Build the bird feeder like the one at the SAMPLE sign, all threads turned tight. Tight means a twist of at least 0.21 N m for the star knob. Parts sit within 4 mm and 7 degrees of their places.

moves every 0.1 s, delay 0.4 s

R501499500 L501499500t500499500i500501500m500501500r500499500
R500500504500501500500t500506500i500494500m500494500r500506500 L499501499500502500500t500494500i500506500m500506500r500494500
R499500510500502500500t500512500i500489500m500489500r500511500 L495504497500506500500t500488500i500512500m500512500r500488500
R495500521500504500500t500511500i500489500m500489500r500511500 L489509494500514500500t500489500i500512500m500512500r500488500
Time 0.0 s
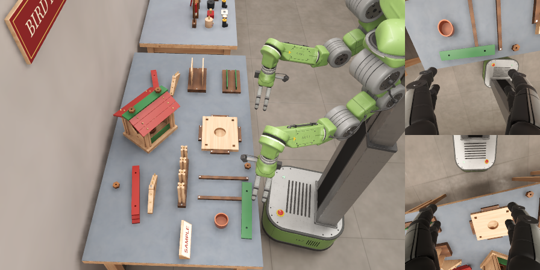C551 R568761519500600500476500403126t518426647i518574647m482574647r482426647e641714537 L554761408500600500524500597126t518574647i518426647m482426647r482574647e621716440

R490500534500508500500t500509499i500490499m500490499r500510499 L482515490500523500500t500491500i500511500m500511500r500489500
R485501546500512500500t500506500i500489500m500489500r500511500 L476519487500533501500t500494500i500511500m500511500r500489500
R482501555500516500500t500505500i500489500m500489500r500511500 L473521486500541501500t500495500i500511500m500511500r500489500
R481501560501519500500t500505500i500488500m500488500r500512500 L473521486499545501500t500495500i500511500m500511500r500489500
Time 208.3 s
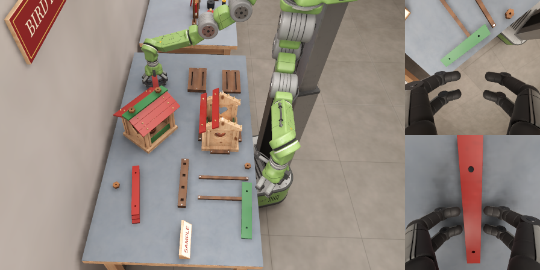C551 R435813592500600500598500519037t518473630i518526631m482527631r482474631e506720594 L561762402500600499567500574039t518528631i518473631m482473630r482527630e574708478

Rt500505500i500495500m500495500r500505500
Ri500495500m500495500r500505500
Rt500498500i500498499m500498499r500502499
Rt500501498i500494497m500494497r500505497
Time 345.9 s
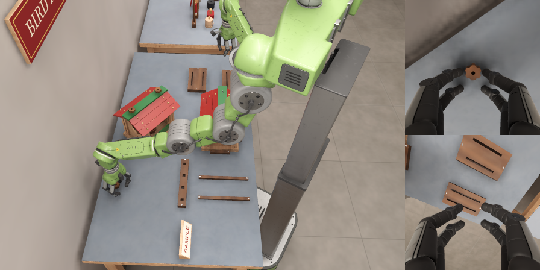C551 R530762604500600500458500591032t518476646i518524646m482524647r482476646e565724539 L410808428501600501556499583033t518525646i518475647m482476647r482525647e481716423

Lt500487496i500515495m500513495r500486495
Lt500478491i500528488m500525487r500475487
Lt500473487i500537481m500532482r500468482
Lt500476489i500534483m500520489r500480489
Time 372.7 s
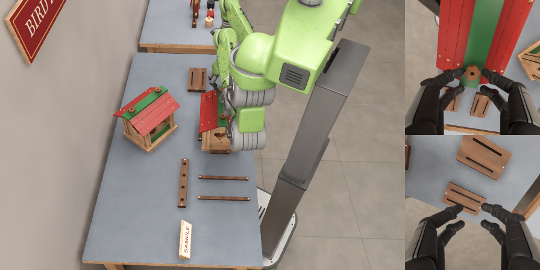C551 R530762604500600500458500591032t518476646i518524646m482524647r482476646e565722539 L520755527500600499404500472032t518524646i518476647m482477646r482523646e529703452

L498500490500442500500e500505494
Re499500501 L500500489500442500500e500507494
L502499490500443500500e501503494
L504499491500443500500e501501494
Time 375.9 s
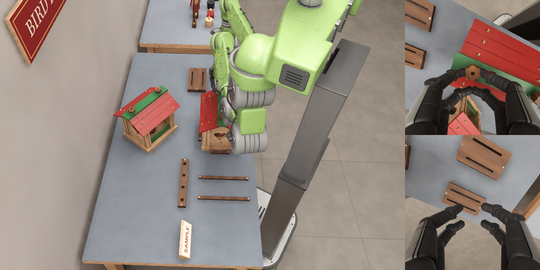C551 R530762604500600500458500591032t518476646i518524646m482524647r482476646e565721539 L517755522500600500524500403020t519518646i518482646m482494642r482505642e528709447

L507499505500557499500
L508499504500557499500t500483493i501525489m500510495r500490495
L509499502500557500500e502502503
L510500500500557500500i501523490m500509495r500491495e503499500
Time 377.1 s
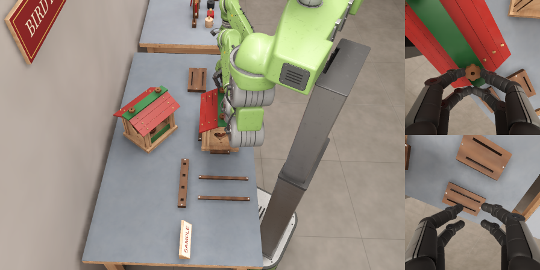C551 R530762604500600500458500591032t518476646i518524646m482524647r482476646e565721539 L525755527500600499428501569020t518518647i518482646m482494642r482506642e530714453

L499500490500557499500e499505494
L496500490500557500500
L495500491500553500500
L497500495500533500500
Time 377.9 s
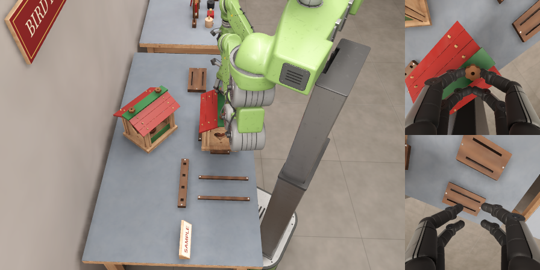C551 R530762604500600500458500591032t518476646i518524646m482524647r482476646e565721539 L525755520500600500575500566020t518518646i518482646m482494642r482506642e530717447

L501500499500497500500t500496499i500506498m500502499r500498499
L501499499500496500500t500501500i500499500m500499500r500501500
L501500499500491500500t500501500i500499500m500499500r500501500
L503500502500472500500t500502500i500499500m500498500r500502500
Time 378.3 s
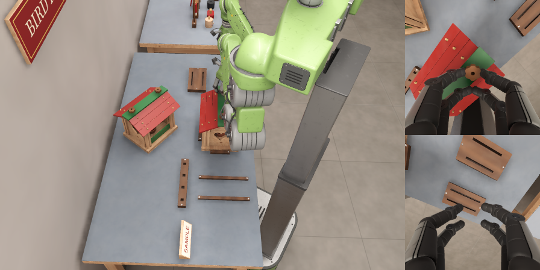C551 R530762604500600500458500591032t518476646i518524646m482524647r482476646e565721539 L525755520500600500578500563020t518518646i518482646m482494642r482506642e530718447

L504499505500452500500t500502500i500498500m500498500r500502500
L503499506500443501500t500505500i500496500m500492501r500508501
L502499507500442501500t500504499i500496499m500488502r500512502
L501499507501442500500m500488503r500512503
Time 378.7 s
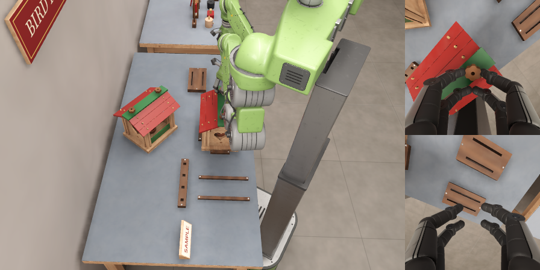C551 R530762604500600500458500591032t518476646i518524646m482524647r482476646e565721539 L525756520500600499569500573024t518520647i518480647m482492643r482507643e530717447

L499499507501442500500t500499500i500499500m500491503r500509503
L496499506500441500500e498492506
L494499505500441500500i500501500m500497501r500503501
L493499504500442501500i500501500
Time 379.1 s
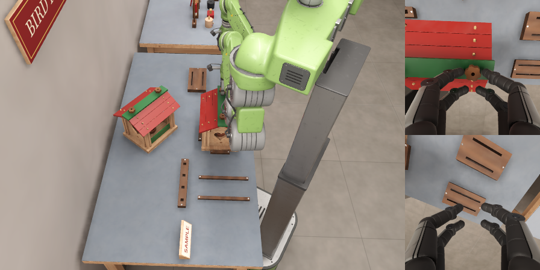C551 R530762604500600500458500591032t518476646i518524646m482524647r482476646e565721539 L526755524500600499491501600033t518525646i518476646m482484644r482516644e530712449

L493499502501442501500
L492499500501442500500
L492499498500442500500
L492499496500442500500
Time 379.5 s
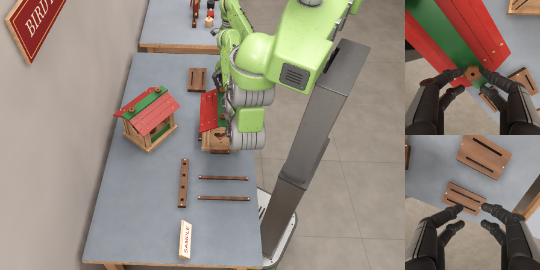C551 R530762604500600500458500591032t518476646i518524646m482524647r482476646e565721539 L524755527500600499417501556032t518524647i518475646m482477646r482523646e530708451

L492500495500442500500e498495497
L494499493500442501500e498500496
L495499492500442501500e499502495
L497499491500442500500e499504494
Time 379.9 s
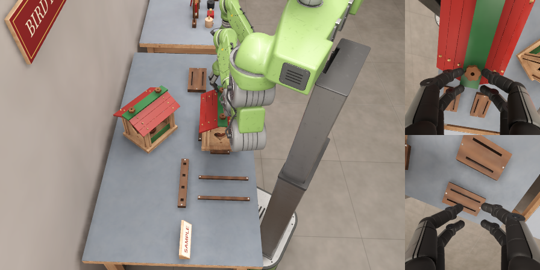C551 R530762604500600500458500591032t518476646i518524646m482524647r482476646e565721539 L521755527500600499404500472032t518524647i518476646m482477647r482523646e529703451

L498499490500441500500e500505494
L500500489500441500500e500506493
L502499490500442500500e501503493
Re500499501 L504499491500442501500e502503493
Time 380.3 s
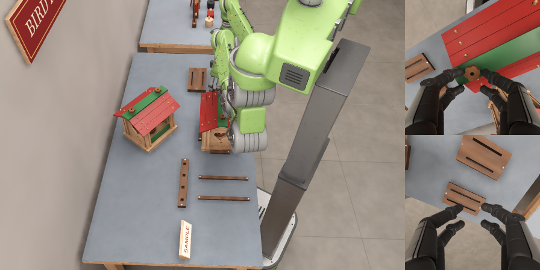C551 R530762604500600500458500591032t518476646i518524646m482524647r482476646e565721539 L518755525500600499460499408032t518524647i518476646m482477647r482523646e528702449

Re500498501 L506499492500441501500e502504494
L507500493500441500500e502504495
L508499494500442500500e502501496
L509499496500442500500e502500498
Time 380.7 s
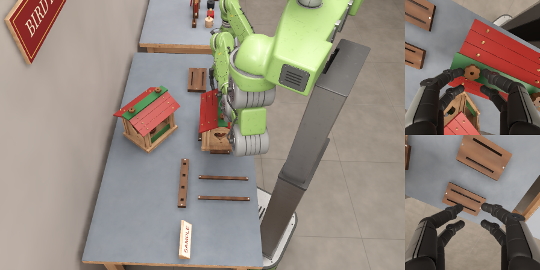C551 R530762604500600500458500591032t518476646i518524646m482524647r482476646e565722539 L518755521500600500546499411032t518524647i518476646m482477647r482523646e528704446

L509499498500441500500e502499500
L509500500500441500500e502497501
L508500501500446500500e502495502
L505500501500466500500
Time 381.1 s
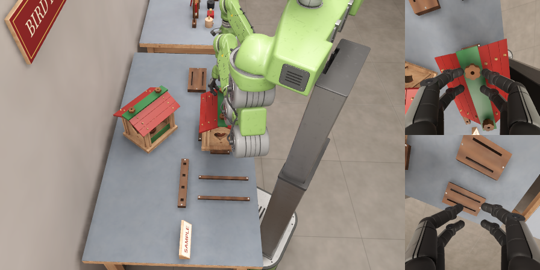C551 R530762604500600500458500591032t518476646i518524646m482524647r482476646e565721539 L521755519500600499598500479032t518524647i518476646m482477647r482523646e529705443

hold
hold
hold
L501499498t500495500i500505500m500505500r500496500
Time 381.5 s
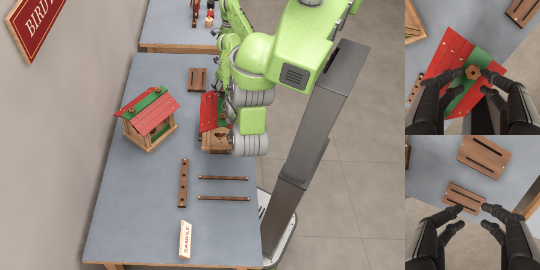C551 R530762604500600500458500591032t518476646i518524646m482524647r482476646e565721539 L524755519500600499582500557032t518524647i518476646m482477647r482523646e530704443

hold
Lt500495500i500505500m500505500r500495500
Lt500501500i500501500m500505500r500495500
Li500500499m500505500r500495500
Lm500505500r500495500
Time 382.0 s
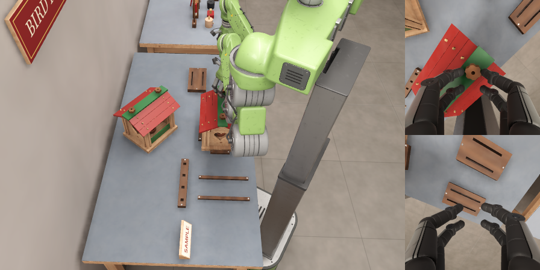C551 R530762604500600500458500591032t518476646i518524646m482524647r482476646e565721539 L525755519500600499580500560028t518522647i518478647m482478647r482522646e530704444

Lm500505500r500495500
Lm500505500r500495500
Li500499500m500505500r500495500
Lm500505500r500495500
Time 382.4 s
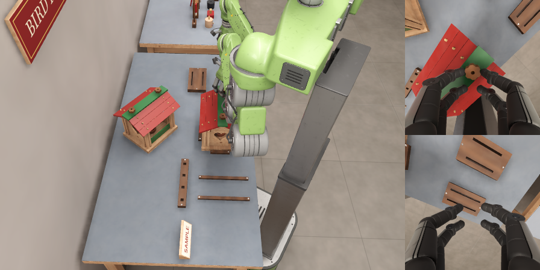C551 R530762604500600500458500591032t518476646i518524646m482524647r482476646e565721539 L525755519500600499580500560027t518522647i518479646m482484647r482516646e530704444

Lm500505500r500495500
Lm500505500r500495500
Lt500494499i500505499m500506498r500495498
Lt500484494i500520493m500519489r500481490
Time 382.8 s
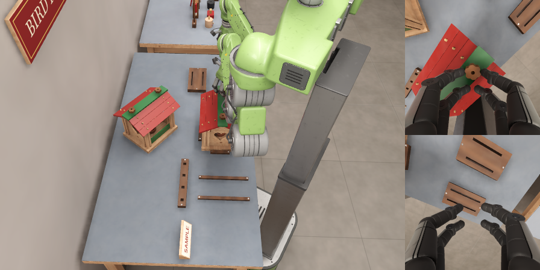C551 R530762604500600500458500591032t518476646i518524646m482524647r482476646e565721539 L525755519500600499580500560028t518522647i518478646m482490647r482510647e530704444

Lt500475489i500532485m500530479r500470480
Lt500474487i500535482m500533476r500467477
Lm500533478
Lt500476489m500532478
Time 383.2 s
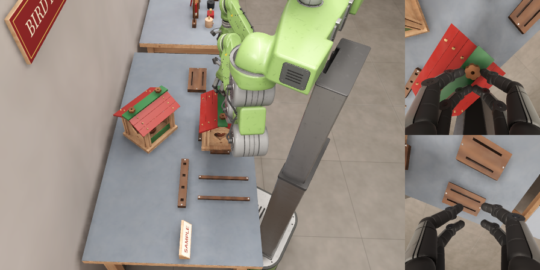C551 R530762604500600500458500591032t518476646i518524646m482524647r482476646e565721539 L525755519500600499580500560025t518521647i518479646m482494647r482507646e530704444

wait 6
L499499498501506500500
L498499497501516500500
L496499496500532500500
L493499496500546500500
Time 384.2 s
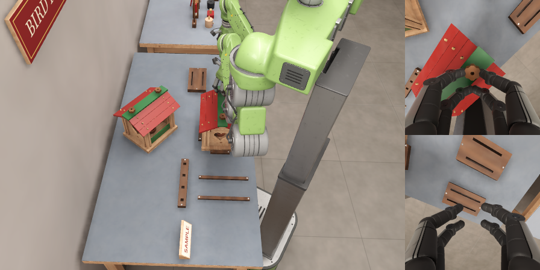C551 R530762604500600500458500591032t518476646i518524646m482524647r482476646e565721539 L525755519500600499580500560019t518517646i518482645m482496645r482505645e530704444

L492499498500552500500
Re500499501 L492499499500553500500e498512504
Re500498501 L493499501500553500500e497513506
L493499502500553500500
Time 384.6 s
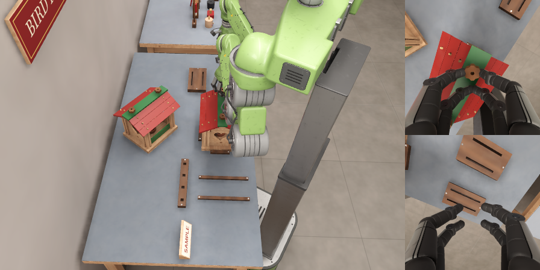C551 R530762604500600500458500591032t518476646i518524646m482524647r482476646e565721539 L523755519500600499596500529019t518517646i518482645m482496645r482505645e530705443

L494499503500553500500
L495499505501554500500
L496499506501554500500
L498499506500553500500
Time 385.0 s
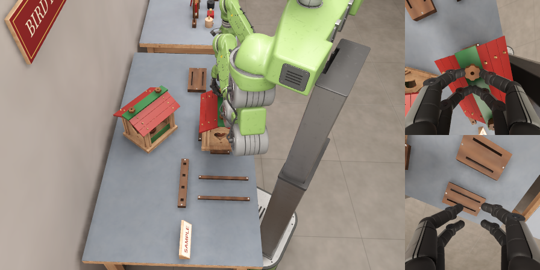C551 R530762604500600500458500591032t518476646i518524646m482524647r482476646e565720539 L520755519500600499587500451019t518517646i518482645m482496645r482505645e529709445

L499499507500553500500
L501499507500554499500e499501510
L503499506500553500500e500500509
Re499500501 L505499505500553500500e500500508
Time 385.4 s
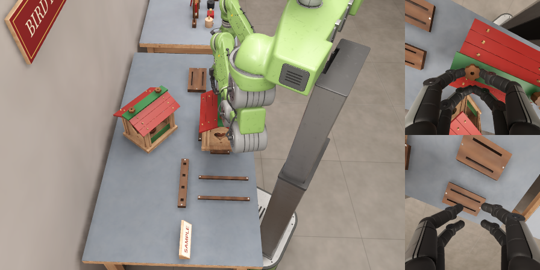C551 R530762604500600500458500591032t518476646i518524646m482524647r482476646e565720539 L517755522500600500525500403019t518517646i518482645m482496645r482505645e528713448

L506499504500553500500e501499507
Re500498501 L506499504500552500500e501500506
L506499502500542500500e501501504
L505499500500532500500e501499502
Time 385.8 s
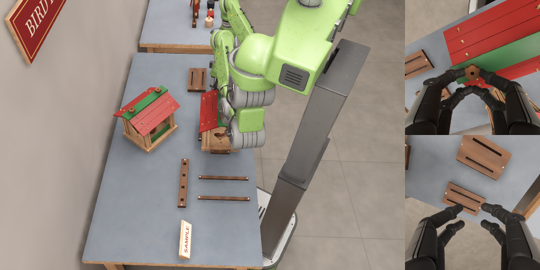C551 R530763604500600500458500591032t518476646i518524646m482524647r482476646e565720539 L518755526500600499448499415019t518517646i518482645m482496645r482505645e528714452

L505499499500528499500e501499501
L504499499500526499500
L504499499500526500500
L505499498500526500500e501499500
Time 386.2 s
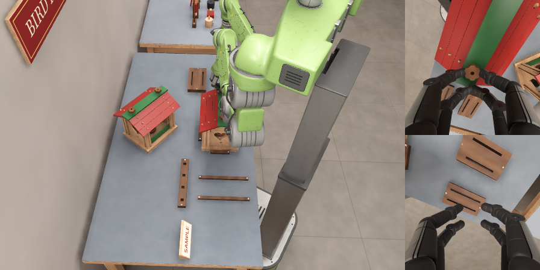C551 R530762604500600500458500591032t518476646i518524646m482524647r482476646e565720538 L520755528500600499405499468019t518517646i518482645m482496645r482505645e528714454

L505499498500526500500e501498499
L504499497500526500500e501498499
L504499497501527500500e501500499
L504499497501527500500e501500498
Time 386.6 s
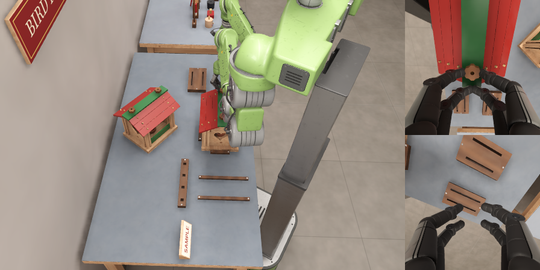C551 R530762604500600500458500591032t518476646i518524646m482524647r482476646e565720538 L522755528500600499400500508019t518517646i518482645m482496645r482505645e529715454

L504499496500526500500e501499499
L503499496500526500500e501500499
L503499495500527500500e501500498
L503499495500525500500e501499498
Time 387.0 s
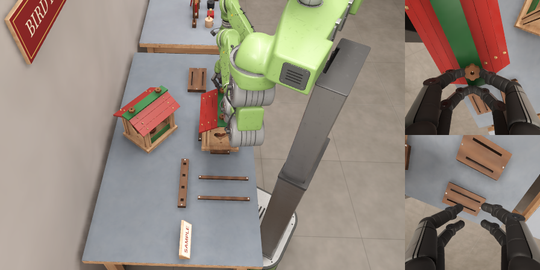C551 R530762604500600500458500591032t518476646i518524646m482524647r482476646e565720538 L524756527500600500411500546019t518517646i518482645m482496645r482505645e529714453

L502499496500516500500
hold
hold
hold
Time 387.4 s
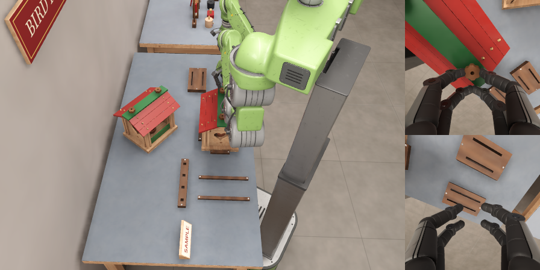C551 R530762604500600500458500591032t518476646i518524646m482524647r482476646e565719538 L525755526500600500435500576019t519517646i518482645m482496645r482505645e530714452

L500499499
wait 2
Lt499485494i500523490m500522487r500477487
L500499498t500496499i500506499m500506498r500494498
Lt500501500i500499500m500499500r500501500
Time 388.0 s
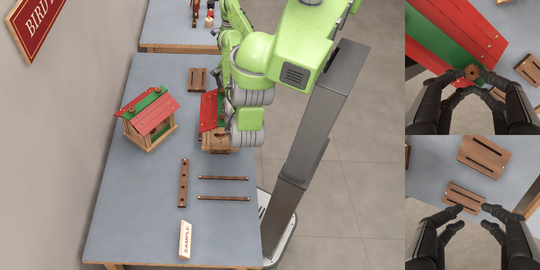C551 R530762604500600500458500591032t518476646i518524646m482524647r482476646e565719538 L526755526500600500442500581019t519517646i518481645m482496645r482505645e530714452

Lt500501500i500499500m500499500r500501500
Lt500501499i500498499m500499499r500501499
Lt500501499m500498499r500502499
Lt500506500i500493500m500491500r500509500
Lt499508500i500492501m500485501r500515501
Lt499506500i500494501m500486501
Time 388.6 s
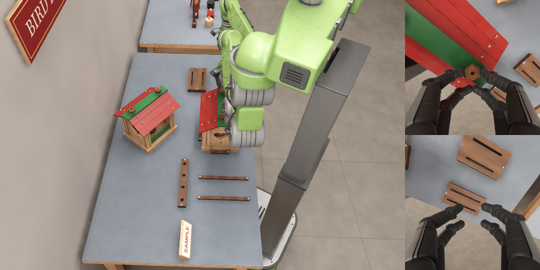C551 R530762604500600500458500591032t518476646i518524646m482524647r482476646e565719538 L525755526500600500443500582025t519520646i518479646m482493646r482508646e530714452

Lt499501501i500499501m500490501r500509501
Lt500497500i500502500
Lt500496500i500504500
hold
hold
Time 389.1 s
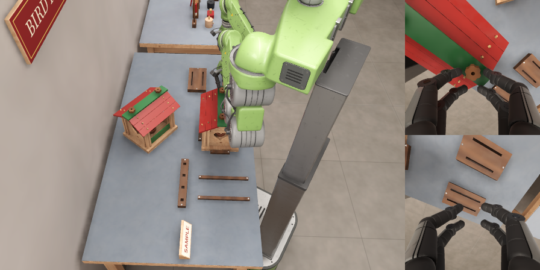C551 R530762604500600500458500591032t518476646i518524646m482524647r482476646e565719538 L526755526500600499443500582039t519527646i518472646m482481646r482520646e530714452

hold
L500499499500497500500
L500499499500494500500
L499499499500494500500
L499499499500494500500
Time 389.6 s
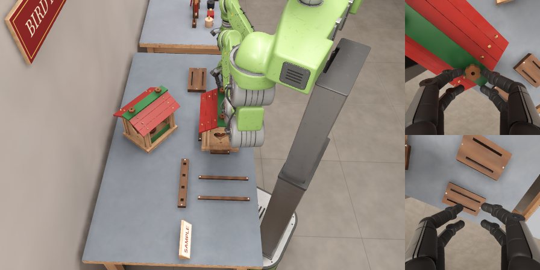C551 R530762604500600500458500591032t518476646i518524646m482524647r482476646e565719538 L526755526500600499443500582032t518524646i518475646m482477647r482523647e530714452

hold
hold
hold
Lt500496500i500504500m500505500r500495500
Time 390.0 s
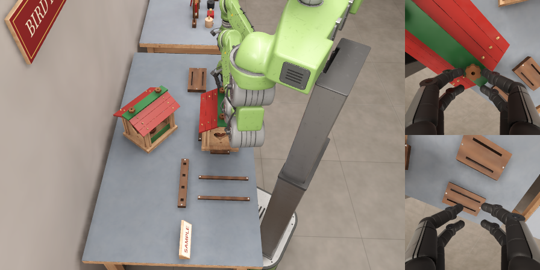C551 R530762604500600500458500591032t518476646i518524646m482524647r482476646e565719538 L525755526500600499438501578032t518524646i518476646m482477647r482523647e530713452

hold
Lt500496500i500504500m500505500r500495500
Lt500496500i500504500m500505500r500495500
Lt500501500i500504500m500505500r500495500
Li500499500m500505500r500495500
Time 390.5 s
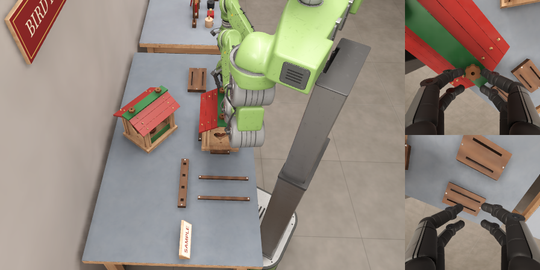C551 R530762604500600500458500591032t518476646i518524646m482524647r482476646e565719538 L525755526500600499435501576028t518522646i518477646m482478647r482522647e530713452

Li500499500m500505500r500494500
Lm500505500r500495500
Lm500505500r500494500
Lm500505500r500494500
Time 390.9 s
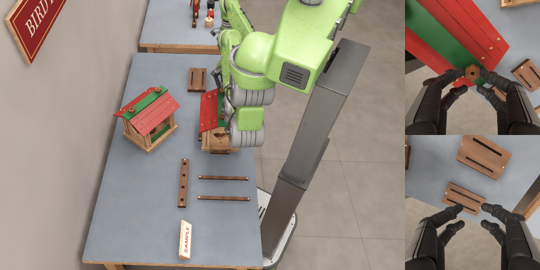C551 R530762604500600500458500591032t518476646i518524646m482524647r482476646e565719538 L525755526500600499435501576024t518521647i518480647m482484647r482516647e530713452

Lm500505500r500494500
Lm500505500
Lt500490497i500514495m500513493r500487493
Lt500498500i500502500m500503499r500498499
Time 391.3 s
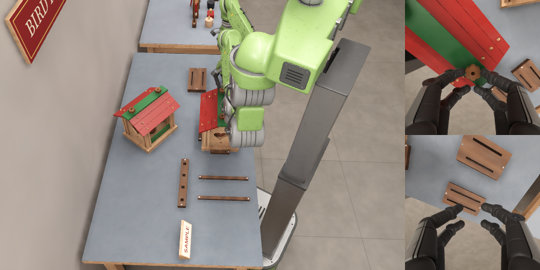C551 R530762604500600500458500591032t518476646i518524646m482524647r482476646e565719538 L525755526500600499435501576026t518521646i518479647m482490647r482509647e530713452

Lt500498500i500503499m500505498r500494498
Lt500489496i500517494m500519491r500481491
Lt500479490i500530485m500531480r500468480
Lt500475488i500535481m500536475r500464475
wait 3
Lm500535476
hold
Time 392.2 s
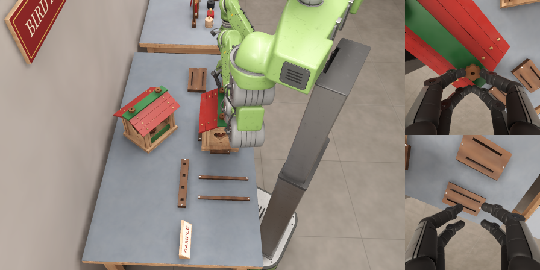C551 R530762604500600500458500591032t518476646i518524646m482524647r482476646e565719538 L525755526500600499435501576019t519518645i518482646m482495646r482504646e530713452

hold
L501499498500506500500
L502499497500514500500
L502499496500519500500
L502499496500522500500e501500498
Re498509503 L502499496500523500500e500497499
L502499496500523500500
L501499496500518500500
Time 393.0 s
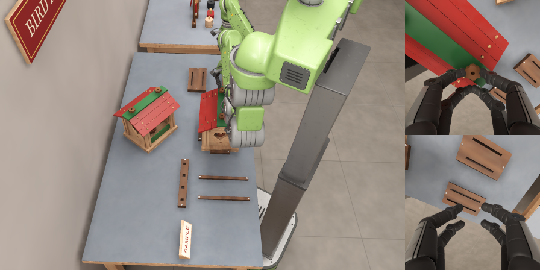C551 R530762604500600500458500591032t518476646i518524646m482524647r482476646e565719538 L526755526500600499446501584020t520518646i518482646m482495646r482504646e530714452

L501499497501512500500
L500499497500509500500
L500499498500509500500
L500499498500509500500
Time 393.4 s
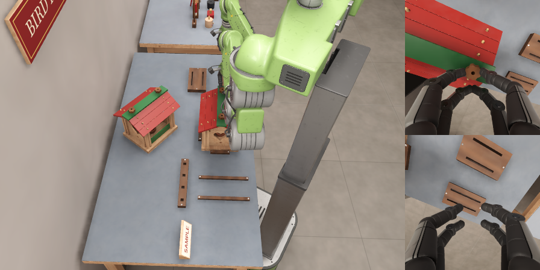C551 R530762604500600500458500591032t518476646i518524646m482524647r482476646e565722539 L526755524500600499474501597020t520518646i518482646m482495646r482504646e530714451

L500499498500508500500i501534482
L500499498500506500500i502534482
Li502534482
L500499499500500500500i502534482
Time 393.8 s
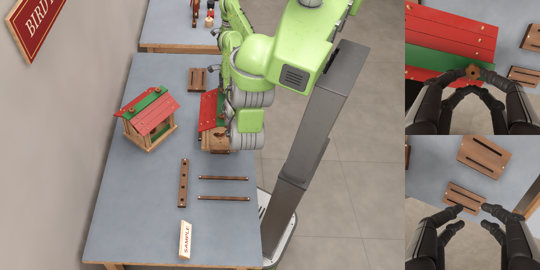C551 R530762604500600500458500591032t518476646i518524646m482524647r482476646e565722539 L526755524500600500486501599020t520518646i518482646m482495646r482504646e530714450

Li502534482
Li502534482
Li503534482
Lt497476489i503534482
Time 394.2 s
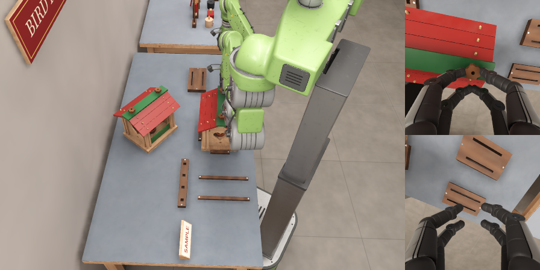C551 R530762604500600500458500591032t518476646i518524646m482524647r482476646e565722539 L526755524500600499491501600020t521518646i518482646m482495646r482504646e530715450

Lt498477489i503533483m500534477r500466476
Lt499489496i501517494m500518491r500482491
Lt501500500i500501500m500501500r500499500
Lt500501500i500499500m500499500r500501500
L500500498t500501500i500499500m500499500r500501500
Lt499502499i500499499m500499499r500501499
Lt500503499i500498499m500498499r500502499
Lt499508500i500493499m500489499r500511499
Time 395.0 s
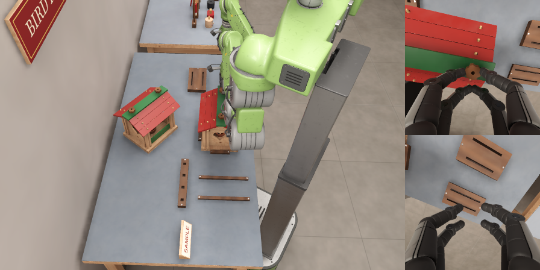C551 R530762604500600500458500591032t518476646i518524646m482524647r482476646e565722539 L526755524500600499490501599022t521519646i518481646m482494647r482505647e530714450

Lt499507501i500493500m500485500r500516500
Lt498503501i500496501r500515500
Lt499499501i500500501m500492501
Lt499497500i500503500
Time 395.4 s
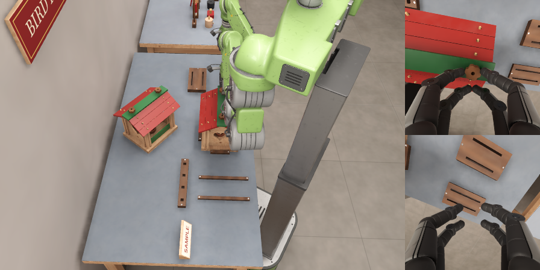C551 R530762604500600500458500591032t518476646i518524646m482524647r482476646e565722539 L526755524500600499491501600028t520522645i518478646m482492646r482507647e530715450

Lt500497500i500504500
Lm500499500
hold
hold
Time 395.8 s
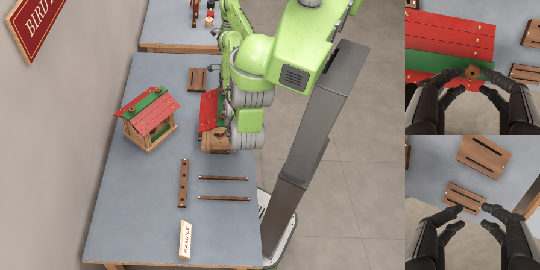C551 R530762604500600500458500591032t518476646i518524646m482524647r482476646e565722539 L526755524500600499491501600039t519527646i518472646m482478646r482523646e530715450

L501496499
L501490499
Re500501501 L496484499500499500500e498486502
L488479500500498500500
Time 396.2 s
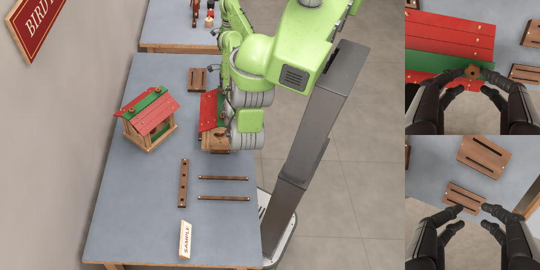C551 R530762604500600500458500591032t518476646i518524646m482524647r482476646e565722539 L526755524500600499491501600032t519524646i518476646m482476647r482524646e530715450

L475477502500495500500
L460478505500491500500
L448482507500488500500
L441487508501485501500
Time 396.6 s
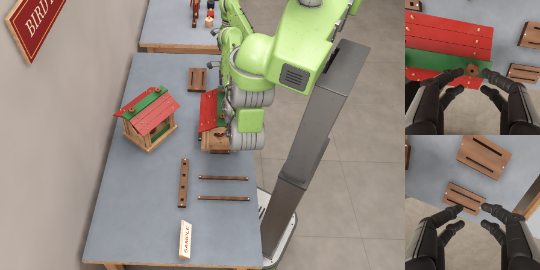C551 R530762604500600500458500591032t518476646i518524646m482524647r482476646e565722539 L525750524501600499490501599032t519524646i518476646m482476647r482524646e530711451

L438490508501484501500
L437491508501484501500
L442492507501486501500
L450494506500488501500
